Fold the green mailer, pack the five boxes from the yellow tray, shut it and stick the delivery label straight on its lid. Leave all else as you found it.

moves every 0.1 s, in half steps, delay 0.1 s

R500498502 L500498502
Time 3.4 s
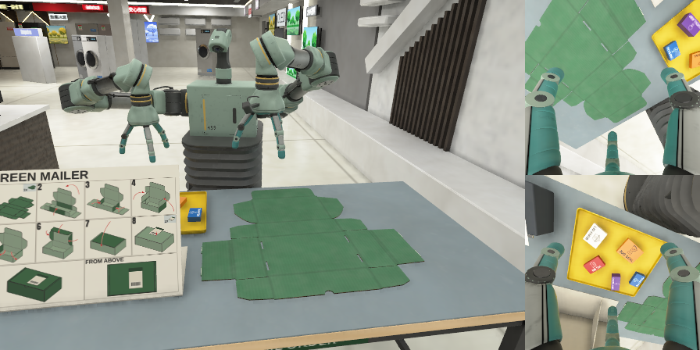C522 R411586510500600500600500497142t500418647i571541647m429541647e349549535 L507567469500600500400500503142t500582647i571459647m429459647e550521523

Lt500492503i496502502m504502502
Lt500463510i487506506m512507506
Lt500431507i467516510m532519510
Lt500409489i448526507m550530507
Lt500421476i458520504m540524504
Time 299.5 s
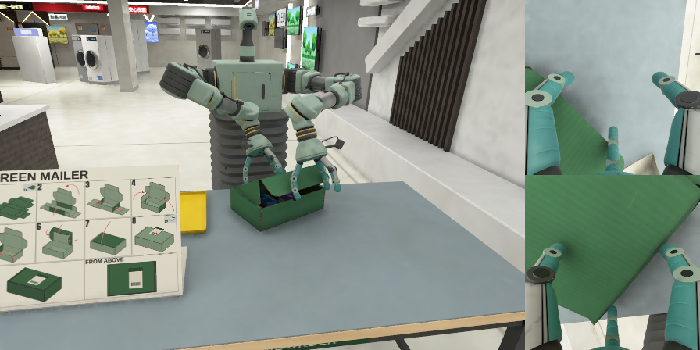C522 R510613521533582453453557567142t500421647i569540646m430540646e440531515 L546604475526589463552455427123t500570647i560467647m440467647e578541549

L476516537509500507500
Rt500499499 L477500534522500516500i501496499m499496499
L481490530534500523500m499496499
Rm501500501 L484488522541502530500
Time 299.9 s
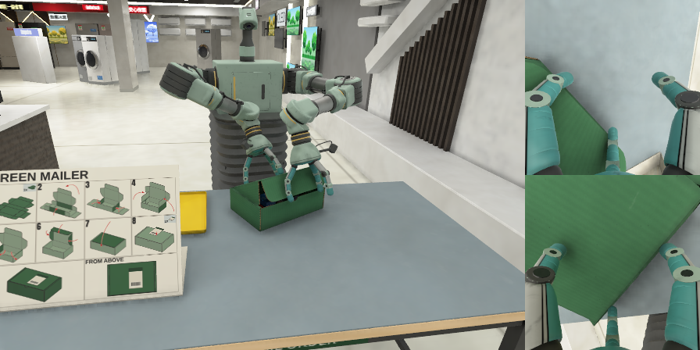C522 R510613521533582453453557567142t500421647i569540646m430540646e440531515 L543607481522593470554463425124t500570647i561465647m439465646e578541549

Rm501499501 L486494518543502532500
L487498515545500532500i502496499
L487498515545500532500m499494499
Rt500504502 L487498515545500532500i502495499
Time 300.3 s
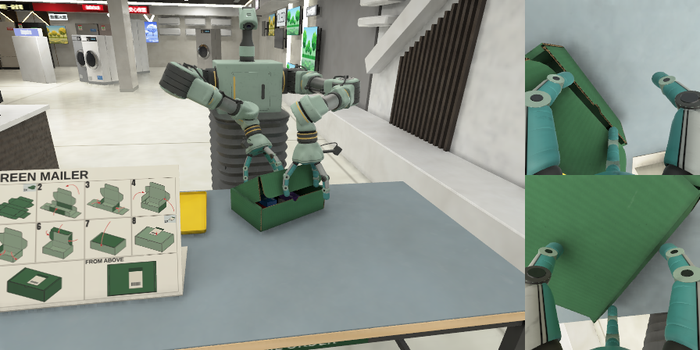C522 R510612522534581452453559566142t500416645i570540646m431540647e440531515 L541607484505600494558492419123t500570647i560467647m439466646e574543547

R500506500 L486498518541500532500
Rt500508503 L487496515529500525500i501495499m498493499
Rt500510504 Lm497492499
Rt500512505 Li500496500
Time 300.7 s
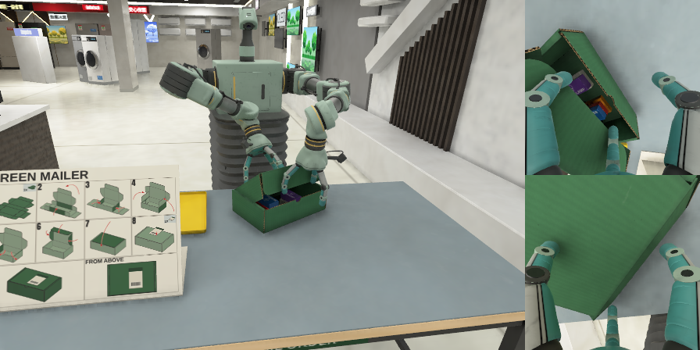C522 R511611521535580452454559566142t500413644i570540646m431540647e440531515 L539608486490598516557518420123t500570647i562464646m442468647e566544545

Rt500513505 Lm496491498
Rt500515505 Lm495490498
Rt500516505 L496490504i499498500m495490497
Rt500517505
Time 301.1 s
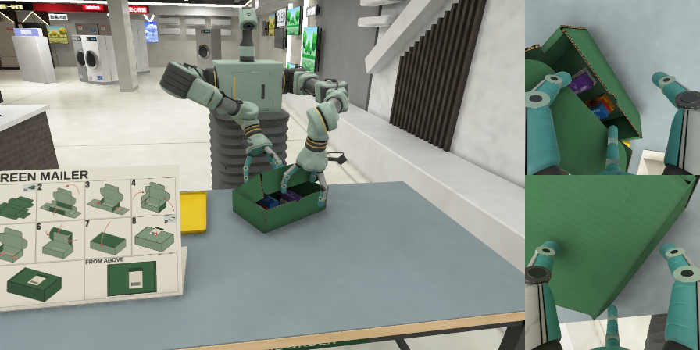C522 R511611521535580451454560566142t500414644i570540646m431540647e440531515 L539608487490598517557519420124t500570647i562463646m442467648e566544545

Rt500518505 L496494504t500491499i493505500m504500498
R498512502509500507500t500518505 L496500504t500488500i490507500m508503499
R498512502511500509500t500519505 L498506502500502504500i490507500m509504499
R498510500511500509500t500517505 L498510502t500494500i490505500m505500500
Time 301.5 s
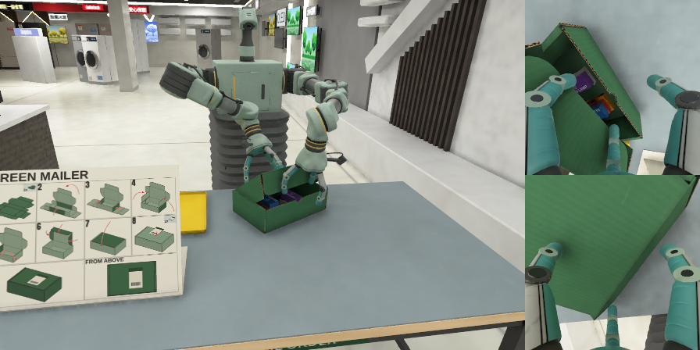C522 R511611521535581452454559566142t500419646i570540646m431540647e440531515 L538609487489598517557520420105t500560647i553470646m446474647e565545545

R498510500511500511500 L500512502t500496500i495502500m506499500
R498510500513500511500 L500510504t500496500i496502500m506498500
R502508500513500511500 L500510504t500498501i489506500m513502500
R502506500513500511500t500503501 L500510504t500485499i474514496m526512496
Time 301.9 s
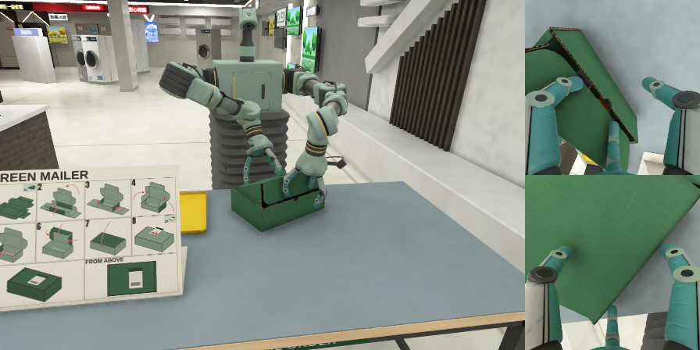C522 R511613521531585457451553569137t500430650i570540646m431540647e439530515 L538612486488598517557521420091t500555647i546474646m453476647e564547544

R502506500515500511500t500501500 L500510504t500474496i465519491m535517490
R502504498515500513500t500498500 Lt500502499i509494500m492492500
R502504498517500512500t500496499 Li521488503
R502504498517500512500t500495499 L502498502m476486504
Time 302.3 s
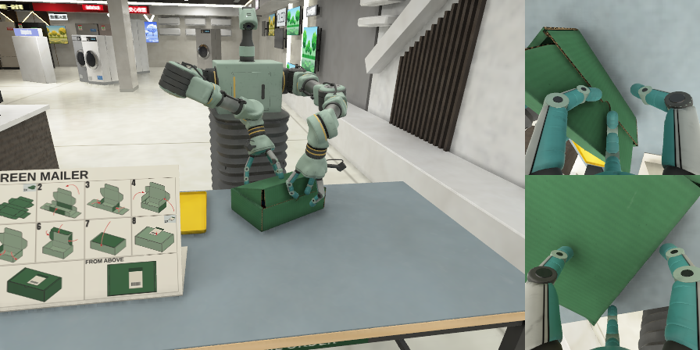C522 R511614521526589463448545573138t500429649i570540646m431540647e439530515 L539613486488598517556520420071t500548646i536480646m464481646e564548544

R502504498515500511500t500494498 Lm486490500
R502504498t500494498 Li506494500m491491500
Rt500494498 Li505494500m492491500
Lm493490499
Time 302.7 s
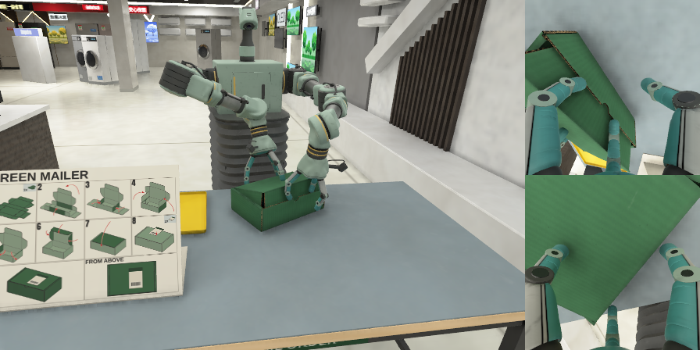C522 R511614520523592468447539575142t500422647i570540646m431540647e439529515 L539614486488598517557521420091t500554646i547475647m453476647e564548544

Rt500497499 Li504495499
Rt500497499 Li503495499m496492499
L498496504t500495500i498499500m502497500
L506492495498500500500t500488500i489505500m511504500
Rt500499500i500499501 L513484485496500500500t500488500
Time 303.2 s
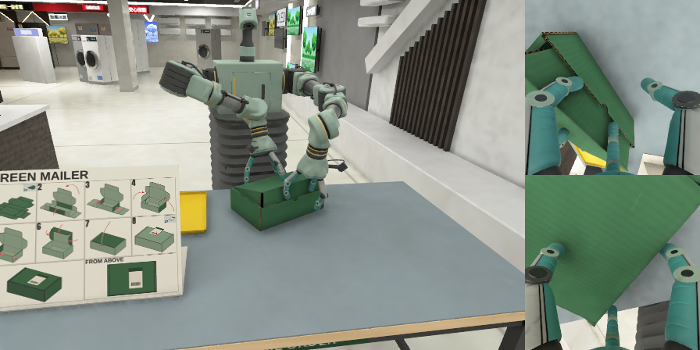C522 R511614520522592469446538575142t500419646i570540646m431540647e440529515 L539613486488598517557521420092t500552646i548473647m451473646e563548544

R500502502504502504500m500500499 L520464482494500501500t500488500i490506500m511506500
R500502502509500507500t500501500e508498501 L519444486494500501500t500489500i490506500m510506500
R500504502515500511500t500502501i499500500m499500500 L518434496496496502500t500489500i490506500m510506500
R500504502520500514500 L516436502499492506500t500488500i489506500m510506500
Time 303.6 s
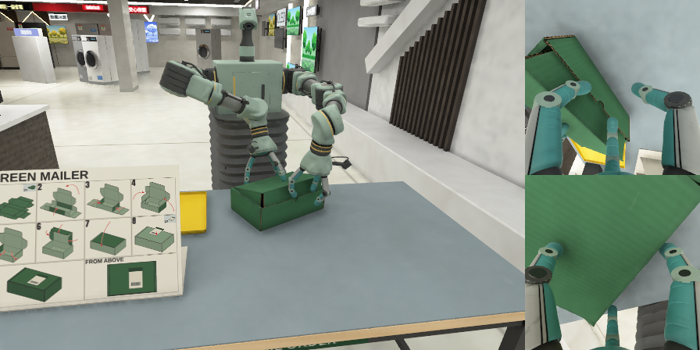C522 R511614520520594471446535576142t500417645i570540647m431540646e440529515 L542607482488598514557519420062t500536646i535480647m465480647e562543544

R500504504522500514500t500503501 L513450509503488510500t500495500i489506500m510506500
R500506502522500516500t500504502 L509462511503486514500t500495500i495502500m509505500
R500508502522500516500t500505502m501500500 L509472513506484516500t500497500i495503500m504503500
R502508502522500516500t500506502 L510476515506484516500t500499500i498501500m501501500
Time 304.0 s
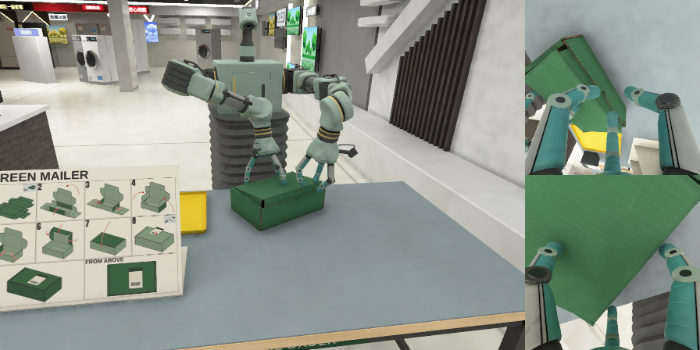C522 R511616520513598482444522580142t500417645i569540647m430540647e442529515 L544599482481597514561523424040t500527646i524486647m476486647e566540545

R502508502522500516500t500506502 L510476515506484516500t500495498i492505497m506504497
R500508502522500516500t500506502 L508476515506484516500t500499500i499501500m501500500
R500506502517500512500t500506502 L507476513504484516500t500496499i495503498m506503498
R498506504513498509500 L507478513504482516500t500493498i491505497m509505497
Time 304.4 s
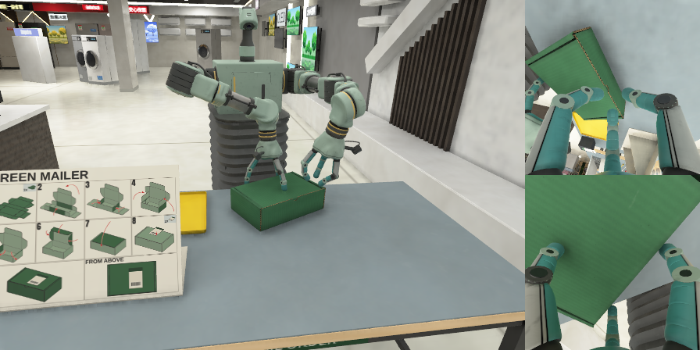C522 R512616520505600493443508581142t500418646i569540647m431540647e445530515 L545595484471594515565531431031t500524646i520489646m479488646e570540546

R496504504511498507500 L509480513504482516500t500501501i502499501m499499501
R496496504t500507502 L509480513502484516500
R495476507t500508503 L509478513502484516500
R493456511t500508503 L507478513502484516500
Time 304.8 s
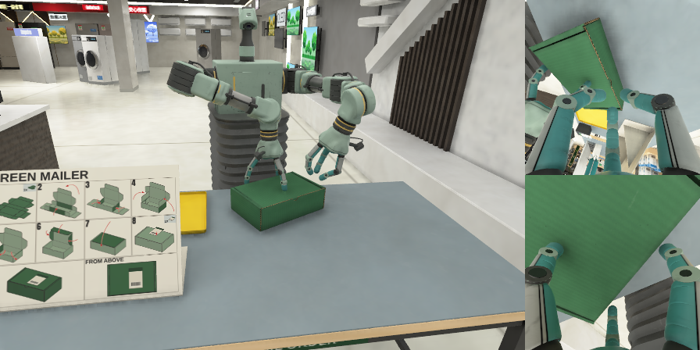C522 R511615520503600497442505581142t500418646i569540647m431540647e445529516 L546592485461591513569539438031t500524646i520489646m480488646e577540549

R495458509t500507502 L503482514t500501500
R497470506t500499500 L499488510501494506500
Rt500495499 L499494506
Rt500495498
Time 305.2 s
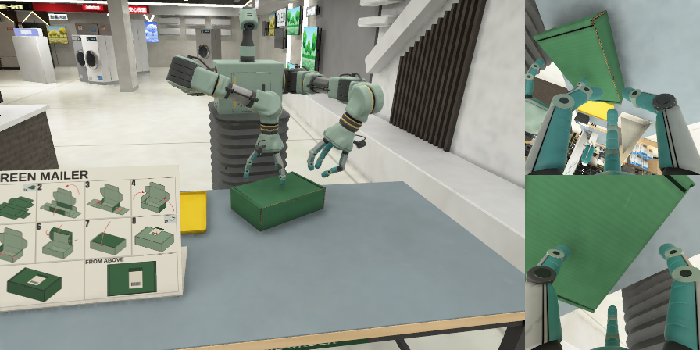C522 R511610522502600498442502581140t500425648i569540647m431540647e445525516 L547589486454588511570543443034t500525647i521488647m479487647e581541551

Rt500497499
hold
R498498502
hold
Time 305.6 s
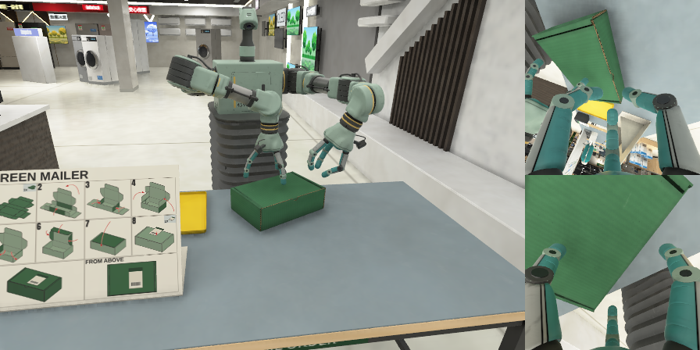C522 R511610521501600499442502581142t500420647i569540647m431540647e445525516 L547590486454588511570543443034t500525647i521488647m479487647e581541551

L497496508
hold
hold
L497498506
hold
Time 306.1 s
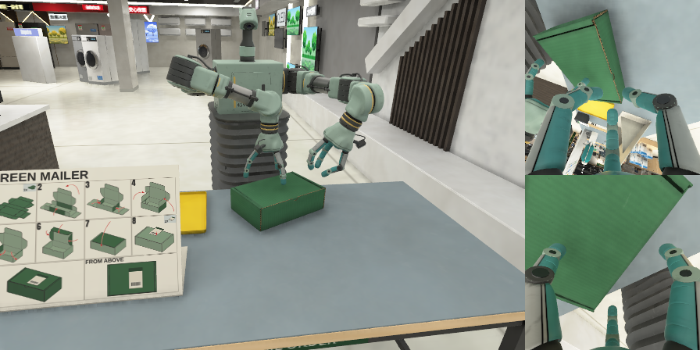C522 R511610521501600499442502581142t500420647i569540647m431540647e445525516 L547589487454588511570543443034t500525647i521488647m479487647e582541551

L496498504
hold
R478482502t500508500i493496500m507496500 L485498510503494506500
R440456504498498498500t500511500i490494500m510494500 L460500520508484517500
R404430504t500511500i490494500m510494500 L439500530513476529500
R384418506496496496500t500508499i491495499m509495499 L425498536514470535500
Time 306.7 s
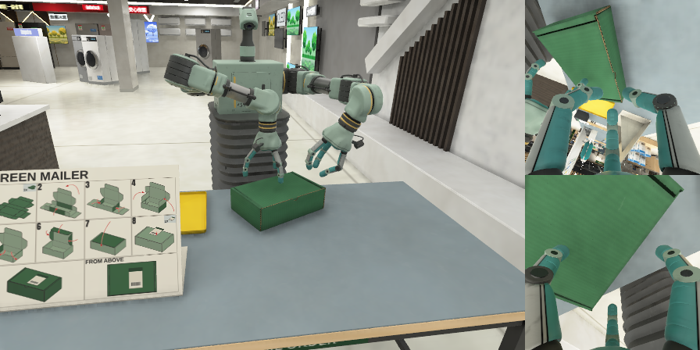C522 R506606521502600498441503581125t500429647i561535647m439535647e436521517 L543590488449585511570549448034t500525647i521488647m479487647e585544553

R376424507498496496500i491494500m509495500e364446530 L423498536516468537500
R370438505497496494500t500504500i490494500m510494500 L423498536516468537500
R364452506498496496500t500506500i489494500m511494500 L423500538516470537500
R360460506498496496500t500508500i490494500m510494500 L422502542516472537500
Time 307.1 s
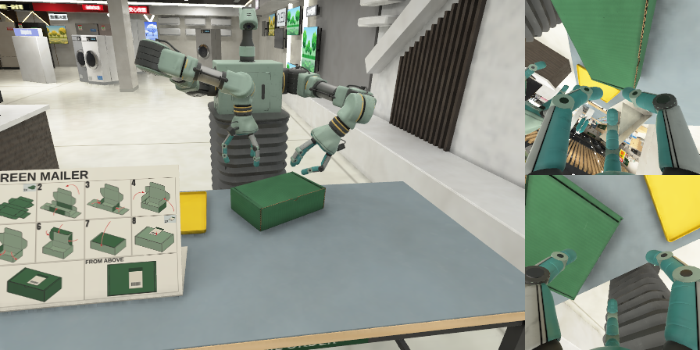C522 R484594522505600496440506580103t500436647i550529647m450529647e411513523 L530590494431572507566567466034t500525647i521488647m479487647e592557558

R360464506496496496500t500509500i490494500m510494500 L422502548518474536500e513592533
R358466506498496496500t500508500i490494500m510494500 L425504554520476534500e508594535
R360466504496496496500t500508500i490494500m510494500 L425506556519480532500
R360466504498496496500t500508500i489494500m511494500 L425508558519482532500
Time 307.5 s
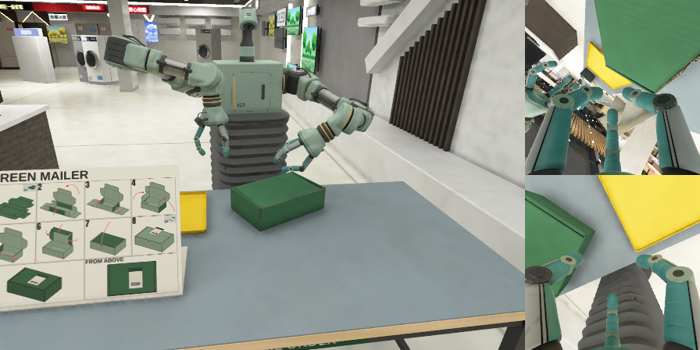C522 R460588522508599494438510578078t500447647i538522647m462522647e384514537 L516590501417556502555582483034t500525647i521488647m479487647e594572564

R360466504496496498500t500510500i489494500m511494500 L425508558517484532500
R360466506498496498500t500512500i489494500m511494500 L425508558517484532500
R362466506496496498500t500512500i489494500m511494500 L427508558517482532500
R362466506496496496500t500512500i489494500m511494500 L427508558519482532500
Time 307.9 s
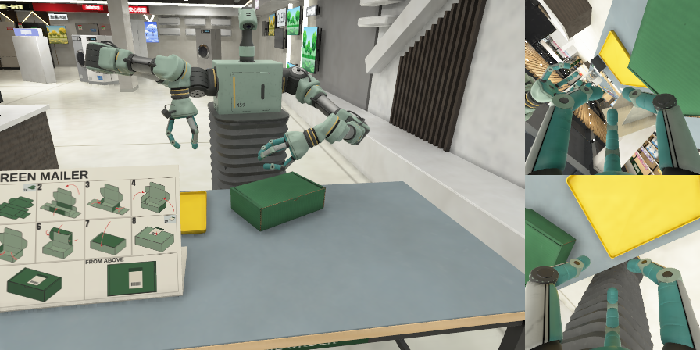C522 R436582523511599492436513576050t500459647i526515647m474515647e362522556 L503591511408540498540592497034t500525647i521488647m479487647e593587571

R386472506498496498500t500513500i495497500m505497500 L441506548517486526500
R430482503t500513500i495497500m505497500 L463502532
Rt500513500
Rt500503498i493496497m507496497
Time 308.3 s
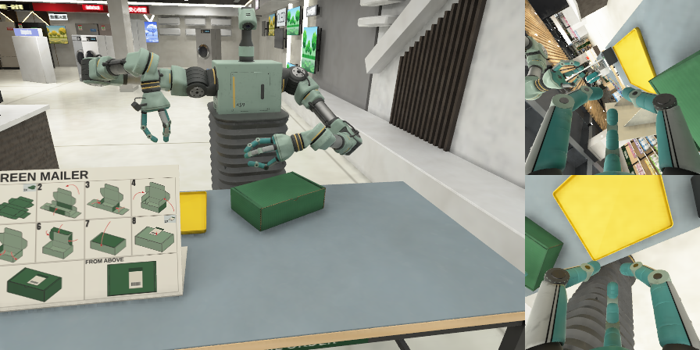C522 R418579524514599491435516575028t500475647i518510647m482510647e353532568 L493592518404528494527596508034t500525647i521488647m479487647e590596576

Rt500511495i482490491m518490491
Rt500504499i496498498m504497498
Rt500510497i492495496m508495496
Rt500513495i489493492m511493492
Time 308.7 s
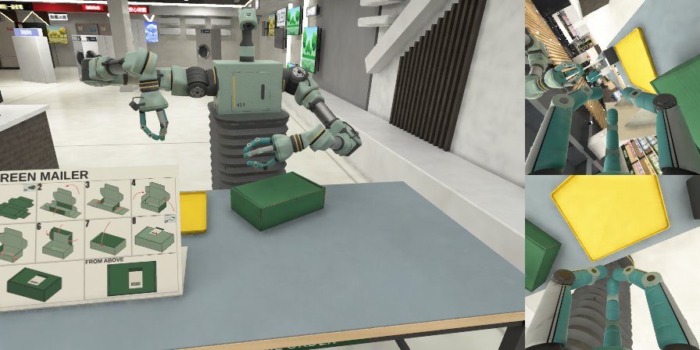C522 R418578523512599491435515575006t500484644i508504643m492504643e353532568 L493592517404527494527596508034t500525647i521488647m479487647e590596576

R500496504t500497502i505503503m495503503 L502498502
Rt500493504i509507505m491507505
Ri509507505m491507505
hold
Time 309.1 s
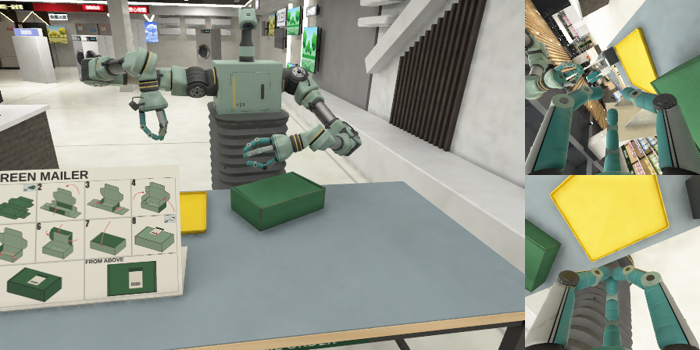C522 R418578523512599491435515575013t500484646i512507645m488507645e353532568 L493592517404527494527596508034t500525647i521488647m479487647e590596576

hold
hold
B500495499
B501487498
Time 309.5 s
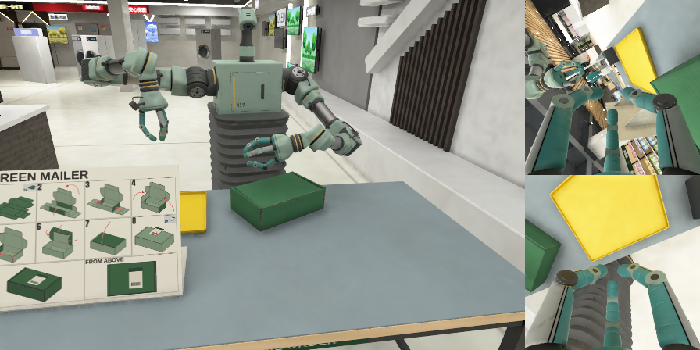C522 R418578523512599491435515575019t500482646i515509646m485509647e353532568 L493592517404527494527596508034t500525647i521488647m479487647e589596575

B502477496
R492500501500500498500 B503467495
L492498499 B504459493
B504452492
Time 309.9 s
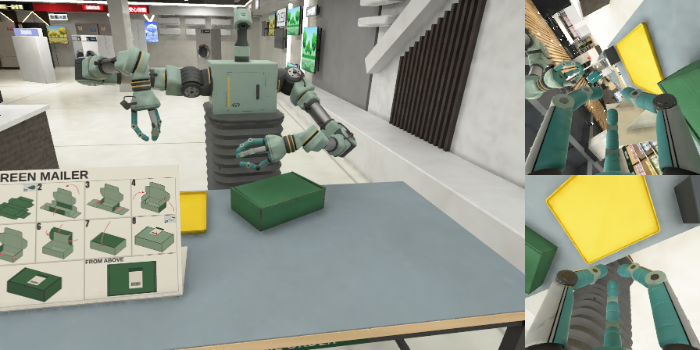C522 R407578521512599491436515575019t500482646i515509647m485509647e340532566 L483592514404527495526596507034t500525647i521488647m479487647e577596569

B504445491
B505440490
R498498502 B505438489
B505436489
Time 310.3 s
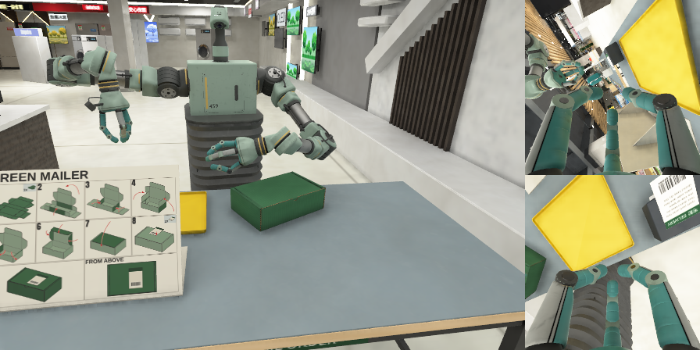C522 R381578515512599491438515577019t500482646i515509647m485509647e315532562 L457592506404527498527596507034t500525647i521488647m479487647e552596559

B505435490
B505436490
B505439490
B505444490
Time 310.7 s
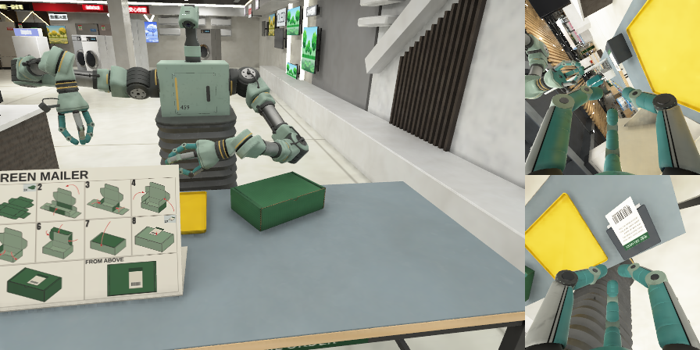C522 R352578510512599490441515579019t500482646i515509647m485509647e287532558 L427592498404527501527596506034t500525647i521488647m479487647e524596548

B504450491
B503456493
B503464494
B503473495
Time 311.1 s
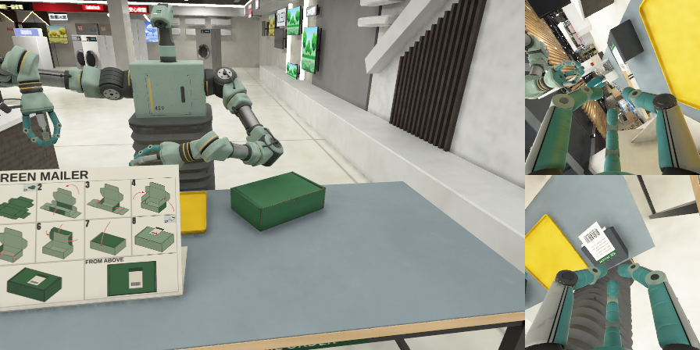C522 R329578506512599490442515580019t500482646i515509647m485509647e268531556 L404592493404527503527596505034t500525647i521488647m479487647e505596542

B502483497
B501492499
hold
hold
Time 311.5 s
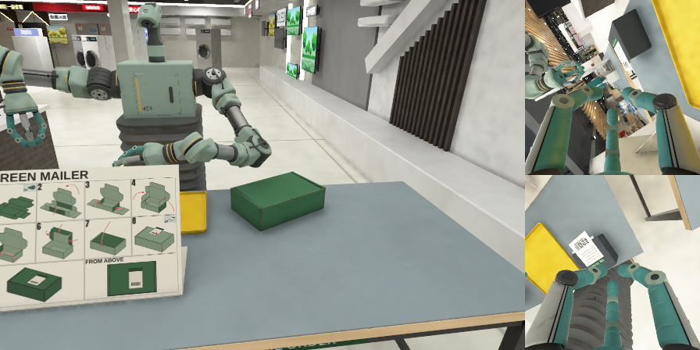C522 R323578505512599490443515581019t500482646i515509647m485509647e263531556 L397592491404527504528596505034t500525647i521488647m479487647e500596540

hold
hold
hold
hold
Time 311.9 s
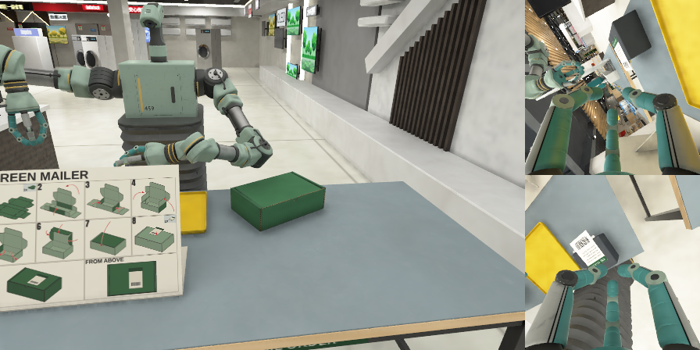C522 R323578505512599490443515581019t500482646i515509647m485509647e263532556 L398592492404527504527596505034t500525647i521488647m479487647e500596539

hold
hold
L470526499498500504500
L435554495499500506500
